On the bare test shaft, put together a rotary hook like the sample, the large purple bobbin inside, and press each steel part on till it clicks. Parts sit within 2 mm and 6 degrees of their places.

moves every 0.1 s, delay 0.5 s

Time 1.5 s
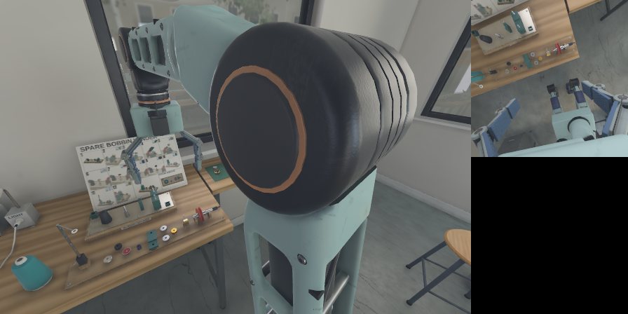C529 R455564347500600500591500541138e508507278

hold
B500499500
B501497501
B503495501
B505492502
B507489503
B508486503
B509484503
B510482504
B512479505
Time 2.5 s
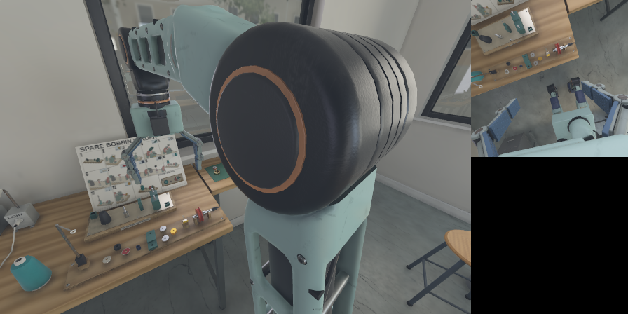C529 R455564347500600500591500541138e508507278

B513476506
B514475506
B516473507
B517471507
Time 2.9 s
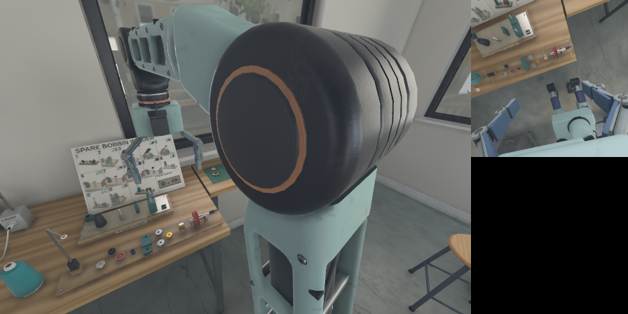C529 R455564347500600500591500541138e509507279

B518469507
B519467507
B520466508
B520465509
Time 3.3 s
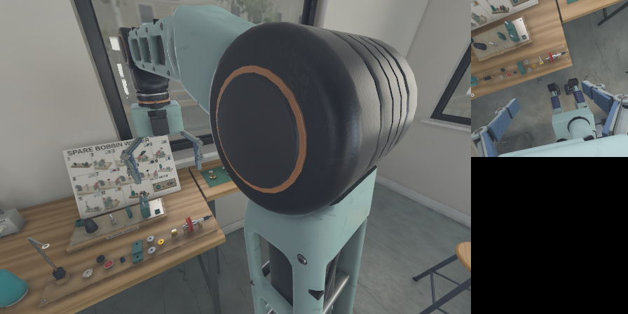C529 R455564347500600500591500541138e509507280

B520463509
B521462509
B522461509
B523461509
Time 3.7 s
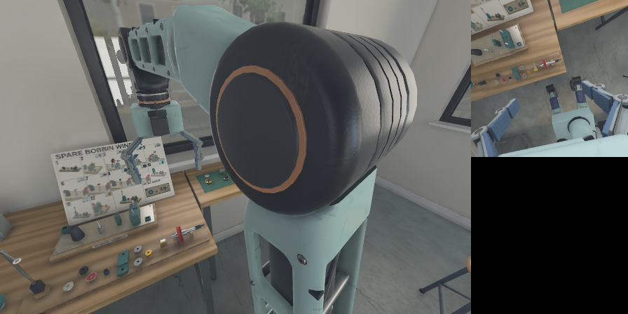C529 R455564347500600500591500541138e509507280

B523460509
B523460509
B523460510
B523460510
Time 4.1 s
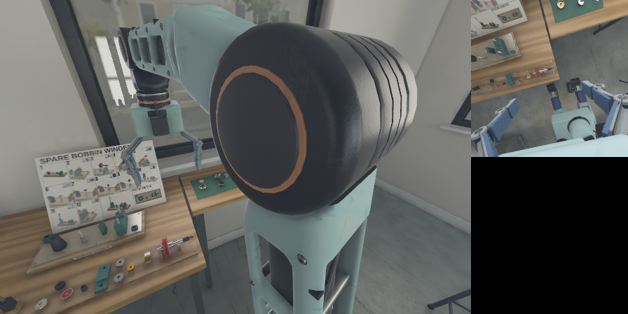C529 R455564347500600500591500541138e508507278

B523461509
B523461509
B522461509
B521462509
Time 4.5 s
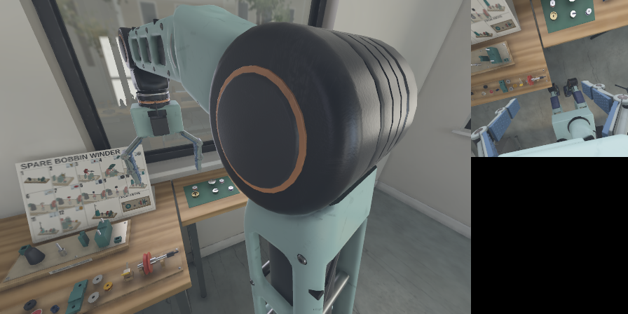C529 R455564347500600500591500541138e508507278

B521463509
B520465508
B520466508
B519467508
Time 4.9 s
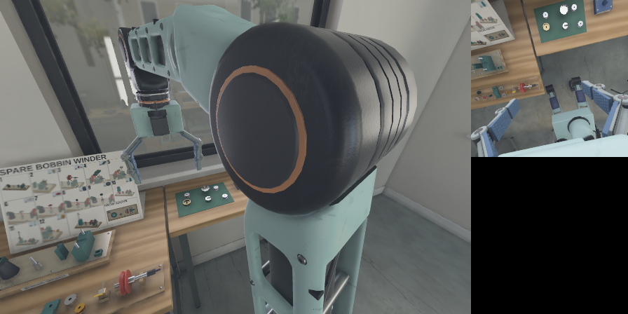C529 R455564347500600500591500541138e509507280

B518469507
B516471507
B515473507
B515474506
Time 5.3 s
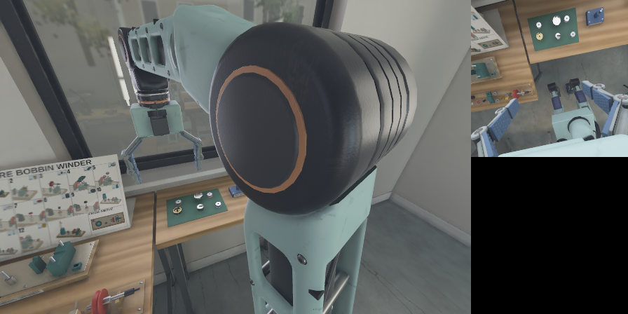C529 R455564347500600500591500541138e509507280

B513477505
B512480505
B510482504
B509484503
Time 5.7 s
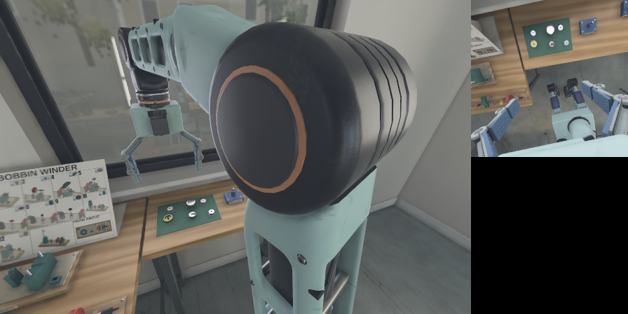C529 R455564347500600500591500541138e509507280

B507486503
B506489503
B505492502
B503495501
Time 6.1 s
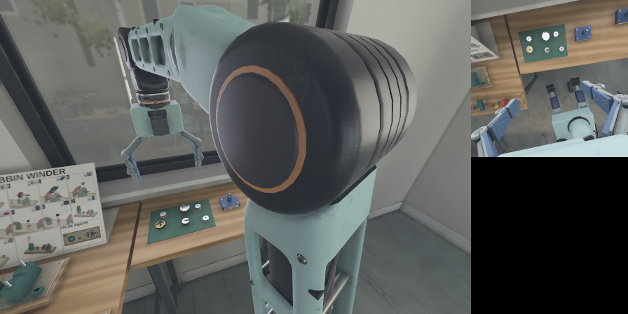C529 R455564347500600500591500541138e509507279

hold
hold
hold
hold
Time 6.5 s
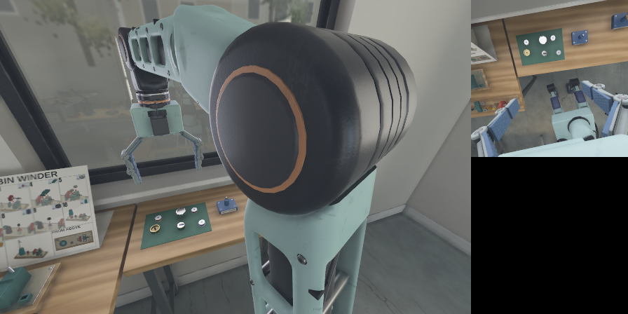C529 R455564347500600500591500541138e508507278

R498502505
R495506512
R491517523
R487528531500499500460
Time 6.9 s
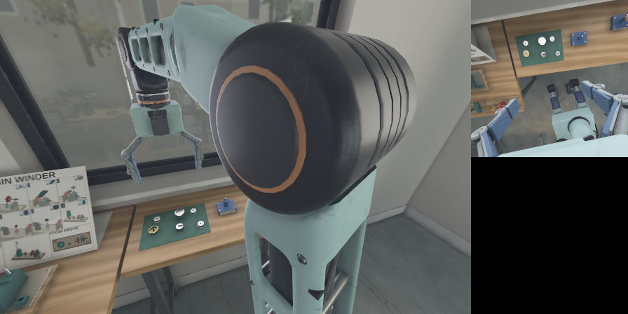C529 R455564347500600500591500541138e508507278

R485535535500499500460
R485538536500500500460
R486540536500500500460
R486543534501499501460
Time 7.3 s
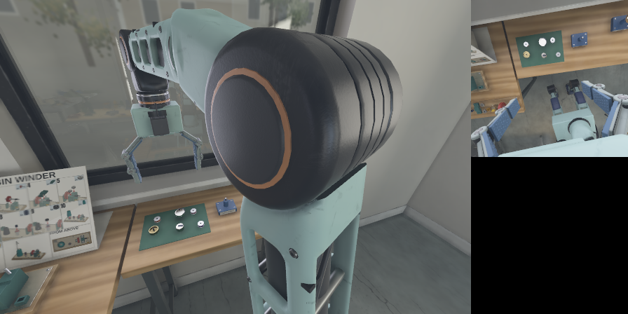C529 R454566351500600500591500541138e504508282

R486544531501499501460
R488546529501499500460
R489549527
R490549523
